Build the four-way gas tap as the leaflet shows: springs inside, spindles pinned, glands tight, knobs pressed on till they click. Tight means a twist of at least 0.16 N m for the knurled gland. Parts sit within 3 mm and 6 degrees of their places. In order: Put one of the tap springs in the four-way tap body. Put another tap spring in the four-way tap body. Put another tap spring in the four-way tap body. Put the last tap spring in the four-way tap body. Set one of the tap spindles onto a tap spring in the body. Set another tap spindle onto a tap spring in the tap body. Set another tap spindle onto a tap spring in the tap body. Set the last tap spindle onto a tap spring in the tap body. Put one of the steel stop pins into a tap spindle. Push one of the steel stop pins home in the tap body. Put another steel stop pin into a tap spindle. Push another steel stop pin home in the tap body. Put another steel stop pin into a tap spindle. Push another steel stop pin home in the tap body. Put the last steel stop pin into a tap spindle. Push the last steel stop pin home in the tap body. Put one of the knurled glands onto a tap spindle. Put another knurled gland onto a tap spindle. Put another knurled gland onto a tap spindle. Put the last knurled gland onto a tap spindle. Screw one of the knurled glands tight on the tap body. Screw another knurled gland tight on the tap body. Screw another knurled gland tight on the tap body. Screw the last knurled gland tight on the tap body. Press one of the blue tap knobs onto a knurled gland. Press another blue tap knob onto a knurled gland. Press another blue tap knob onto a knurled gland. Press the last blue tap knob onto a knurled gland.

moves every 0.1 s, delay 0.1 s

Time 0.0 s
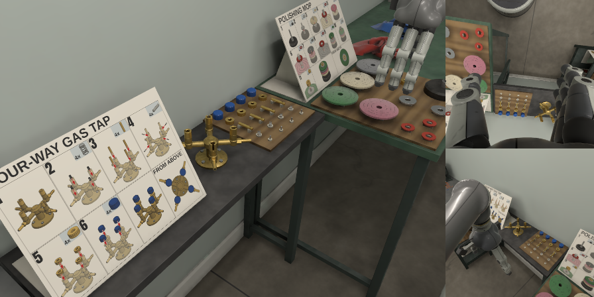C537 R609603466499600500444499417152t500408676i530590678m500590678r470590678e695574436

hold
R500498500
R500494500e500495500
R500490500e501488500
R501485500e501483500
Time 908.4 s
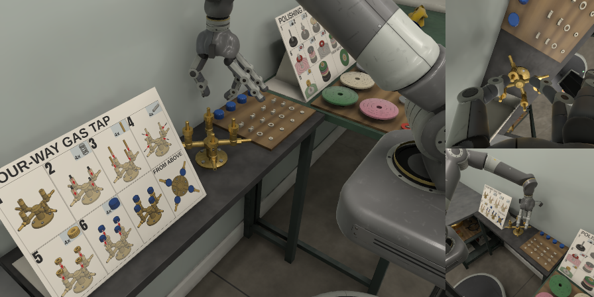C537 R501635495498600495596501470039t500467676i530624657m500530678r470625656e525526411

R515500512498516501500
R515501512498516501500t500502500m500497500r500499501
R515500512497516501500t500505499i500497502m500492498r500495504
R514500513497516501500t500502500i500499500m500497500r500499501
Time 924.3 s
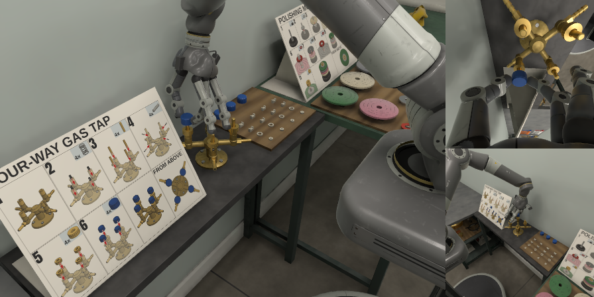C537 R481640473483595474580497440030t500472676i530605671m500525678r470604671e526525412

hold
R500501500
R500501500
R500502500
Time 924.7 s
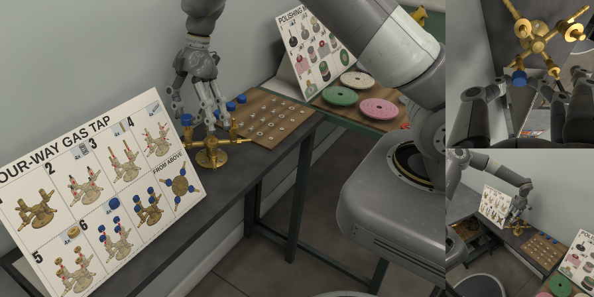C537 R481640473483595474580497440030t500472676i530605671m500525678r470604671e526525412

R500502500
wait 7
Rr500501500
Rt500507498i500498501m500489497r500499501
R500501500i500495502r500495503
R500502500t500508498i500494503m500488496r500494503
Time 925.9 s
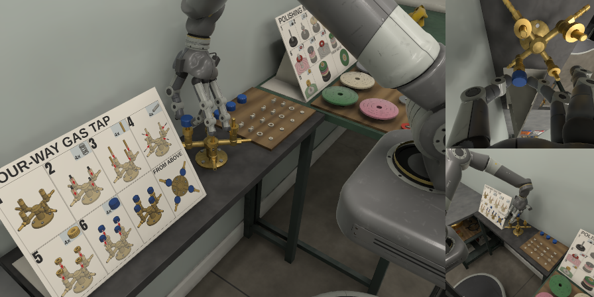C537 R481641473483595474580497440029t500472676i530604672m500524678r470604672e525526412

R500502500i500493503r500494503
R500502500i500495503r500495502
hold
R500501500i500497501r500497501
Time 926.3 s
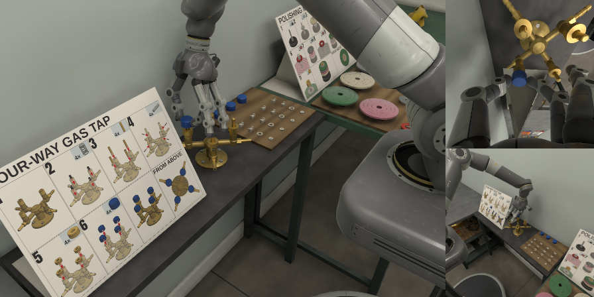C537 R480642473483595474580497440029t500472676i530597675m500524677r470597675e525526412

R500502500
hold
R500500500
Rt500511497m500485495
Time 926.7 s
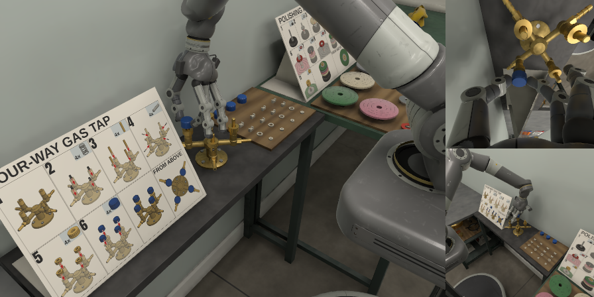C537 R480642473483595474580497440028t500472676i530594676m500524677r470595676e525526412

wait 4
Rt500510497r500499501
Rt500508498i500500501m500489497
hold
hold
Ri500499500
hold
Rt500511496i500501499m500483494r500501499
Rt500513496m500481493
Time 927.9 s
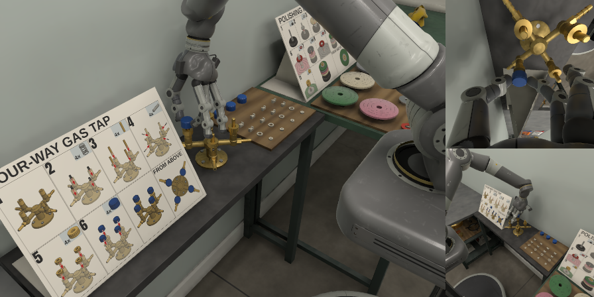C537 R480642473483595474580497440028t500473676i530595676m500524677r470595676e525526412

Ri500501500m500480493
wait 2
R500501500i500499500r500499500
R500502500
R500502500
R500503500t500516495m500476491
R500503500t500519493m500472488
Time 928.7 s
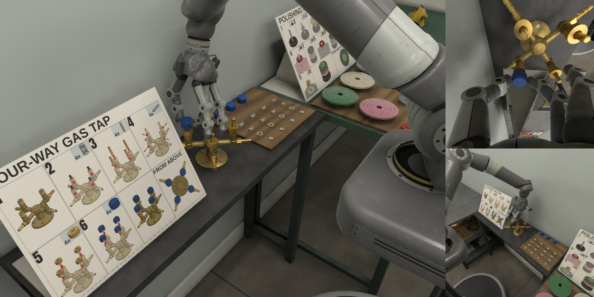C537 R480643473483595474580497440028t500473676i530594676m500524677r470594676e525527412

R500503499t500521492m500468486
R500504499t500524491m500464484
Rt500526489m500461481
Rt500527489m500459480
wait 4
Rt500523491m500464484
R501502500t500521492m500467486
R501500500t500519493m500470487
Rt500518494m500472489
R500500499t500517494m500473489
Rt500515495m500477491r500500501
Rt500516495m500475491
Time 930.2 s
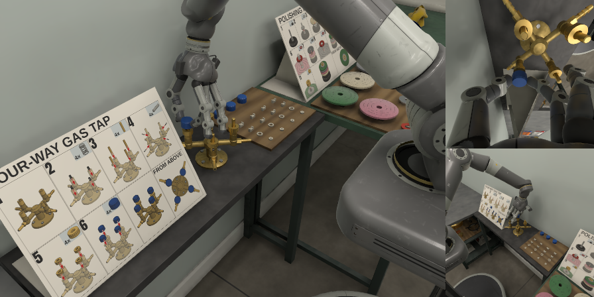C537 R480643473483595474580497440027t500473676i530594676m500524677r470595676e525527412

Rt500513496m500479493
Rt500515495m500477491
R500500500m500476491
hold
Rt500513496m500480493
Rt500507498i500499501m500488496r500499500
Rt500508498m500487496
R501499500
Ri500500499r500501499
R500499500
R500498500
hold
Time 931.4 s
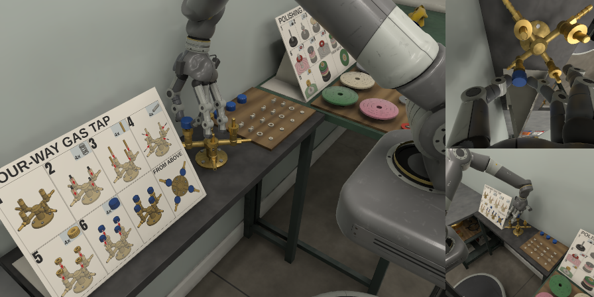C537 R481643473483595474580497440028t500472676i530593676m500524678r470594676e525526412

R500497500t500511497i500501500m500484495
Rt500513496m500481493
R500500500t500515495m500477491
Rt500516495
Rm500476491
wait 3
Rt500517494m500473489
Rt500515495m500476491
Rt500514495i500499501m500479492
Rt500515495m500476491
Rt500510497m500485495r500499501
Rt500506498m500490497
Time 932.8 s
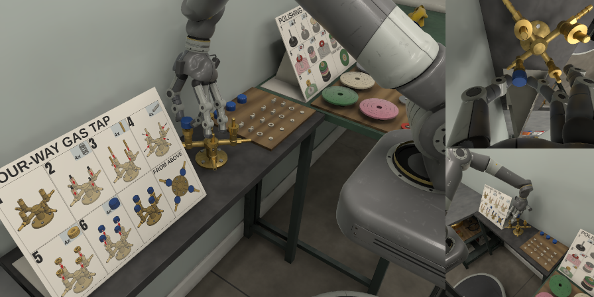C537 R480643473483595474580497440028t500473676i530594677m500524678r470594677e525526412

Rt500502499m500497499r500499500
Rt500499500i500501499m500501500r500500499
Rt500498500m500502500r500501499
Rt500497500m500503500
Rt500496500m500503500
Ri500502499r500502499
Rt500498500i500512494m500502500r500512495
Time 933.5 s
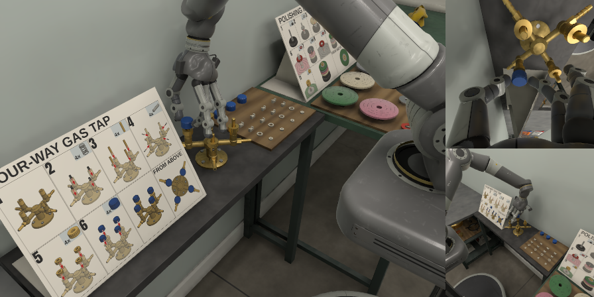C537 R480642473483595474580497440037t500468676i530595676m500529678r470594676e525526412

Ri500517491r500519490
Ri500521488r500522487
Ri500518488r500517488
Ri500513490r500512491
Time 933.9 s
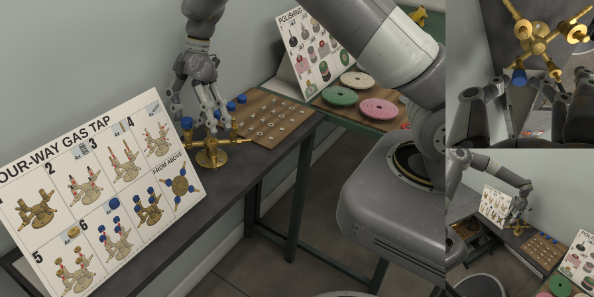C537 R480642473483595474580497440039t500468676i530617664m500530678r470616664e525526412

Rr500508494
R500498500i500504496
R501490500r500502498
R502482501
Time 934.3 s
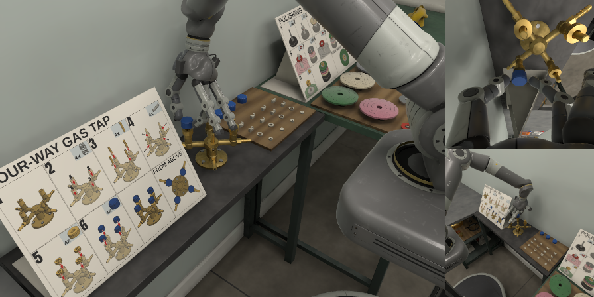C537 R481641473483595474580497440039t500468676i530623658m500530678r470624658e526525412

R504477505500502500500i500501499
R506478511500506500500r500501499
R510488520499510500500
R514497527499514500500
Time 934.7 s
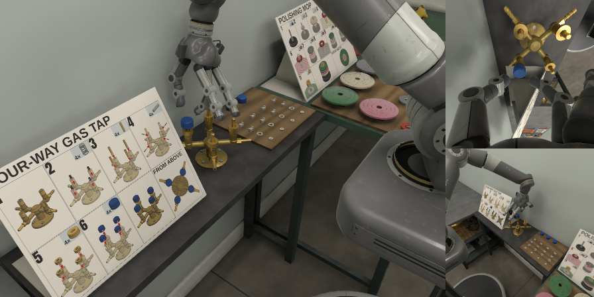C537 R483632478481595475574497433039t500468676i530624657m500530678r470624657e529522413

R516502530500515500500
R516502530500515500500
R515501530500515500500
R516501530500515500500t500501500
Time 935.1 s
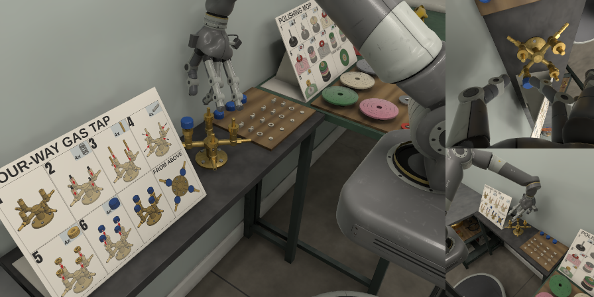C537 R490633492476595480556497417039t500468676i530624657m500530678r470624657e530524420

R515501529500515500500
R515501529501516500500
R515501529501515500500
R515501528500515500500
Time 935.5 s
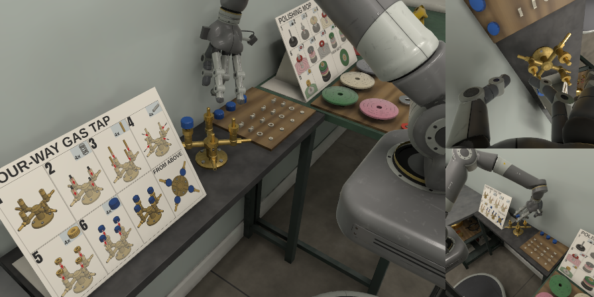C537 R497633505472595486535497406038t500468676i530624657m500530678r470625657e532526426

R516501530500515500500
R516502530501515500500
R516504530501515500500
R515507529500514500500
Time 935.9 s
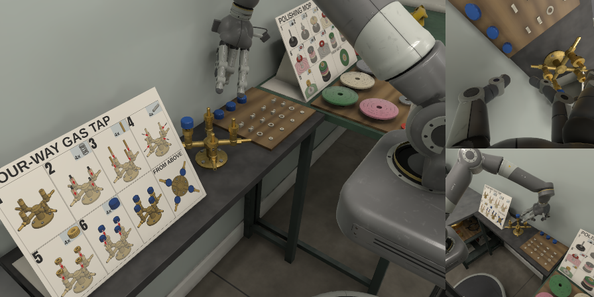C537 R504635519470595493512497401038t500468676i530624657m500530678r470625657e533529433

R515511530500513500500
R516514530501512500500
R517517530501511500500
R517519530500510500500
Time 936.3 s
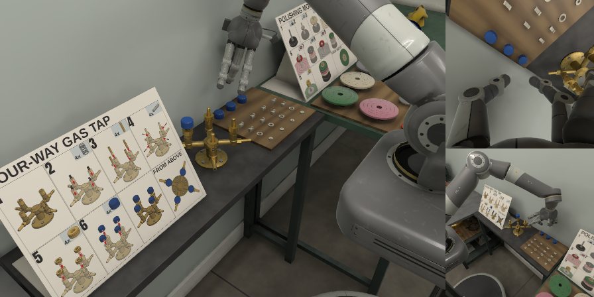C537 R511641532469595499493496400038t500468676i530624657m500530678r470625657e534536442

R517521530500510500500e501522521
R517522529501510500500
R515523527501510500500
R512524524501508500500
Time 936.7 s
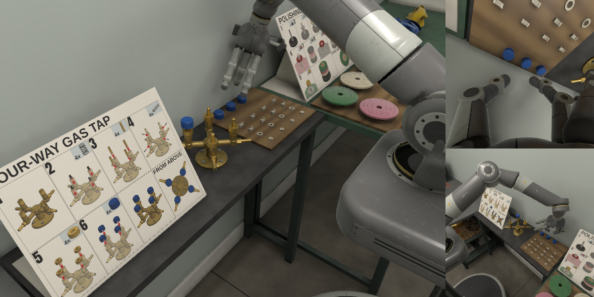C537 R518651545469595503477496403038t500468676i530624657m500530678r470625657e536546452

R507526514501505500500
R502526504
R500521500
R500515499
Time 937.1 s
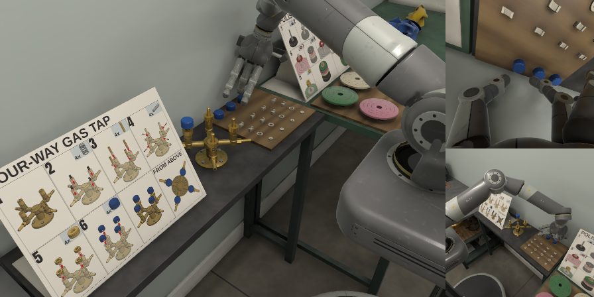C537 R520662549470595505473496404038t500468676i530624657m500530678r470625657e536553457

R500507499
hold
hold
hold
